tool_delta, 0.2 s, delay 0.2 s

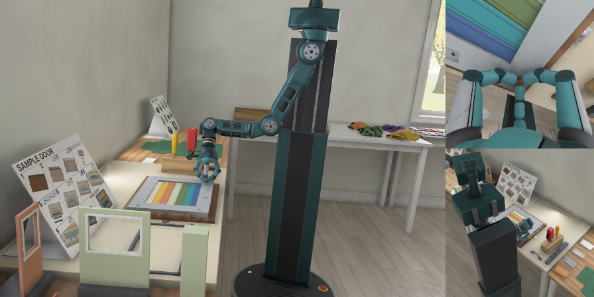R -37 546 1595, 0 100 1, 3 -1 100, 12, tips 0 -14 135, 12 7 136, -12 7 135. Base. Camera 1379, 2 24 97, 100 -7 0

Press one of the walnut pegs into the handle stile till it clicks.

R499500490501500500503t500498500i501501500m499501500
